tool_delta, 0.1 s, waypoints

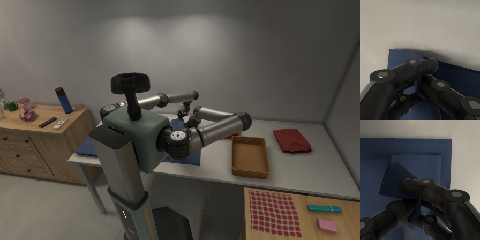R -58 980 1080, -43 90 8, -90 -44 7, 1, tips 0 -13 142, 23 -10 141, 0 6 148, -23 -8 142. L -58 1015 1482, -33 90 29, 93 36 -5, 1, tips 0 9 143, 23 10 141, 0 -10 148, -23 0 144. Base. Camera 1108, -4 58 81, 100 7 0

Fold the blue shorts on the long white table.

R500501500500500500499t500515492i500499500m500482492r500498499 L501499501499500499499t500482490i500501499m500519492r500507496 B500500500
